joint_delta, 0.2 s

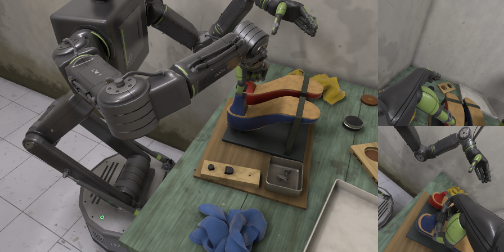R joints 106 46 -94 101 119 -63 -28, 451 -104 978, -1 -2 -100, 18 98 -2, 14, tips 17 27 106, 18 66 108, 7 45 63, -10 43 56, -22 42 51. L joints 45 18 -2 105 56 -75 54, 576 121 1064, 18 -90 -40, -98 -14 -13, 96, tips 15 12 123, 21 -106 124, 4 -106 125, -13 -107 122, -28 -104 102. Torso joints 316. Base. Camera 455 -810 1474, -16 72 -68, 98 22 0

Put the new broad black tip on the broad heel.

R493500497504493506502486t500506497i500492497m500499501r500499500l501500500 B500500500
